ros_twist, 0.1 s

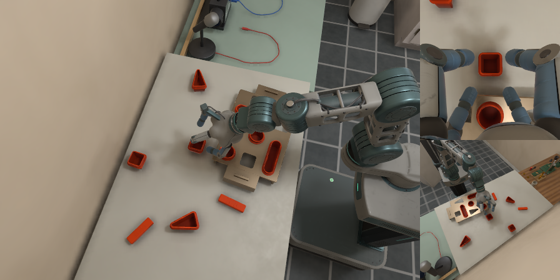R 716 148 120, 56 0 -83, -58 -71 -40, 65, tips 0 -42 158, 42 0 158, 0 42 157, -42 0 158. Base. Camera 584 534 961, 13 -41 -91, -95 -32 1

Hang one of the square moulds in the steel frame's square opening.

twist: {linear: {x: 0.000, y: 0.000, z: 0.000}, angular: {x: 0.00, y: 0.00, z: 0.00}}
gripper: {position: 0.066}
thumb: {thumb_x: 0.000, thumb_y: 0.000, thumb_z: 0.000}
index: {index_x: 0.000, index_y: 0.000, index_z: 0.000}
middle: {middle_x: 0.000, middle_y: 0.000, middle_z: 0.000}
ring: {ring_x: 0.000, ring_y: 0.000, ring_z: 0.000}
cmd_vel: {linear: {x: 0.062, y: 0.000}, angular: {z: 0.00}}
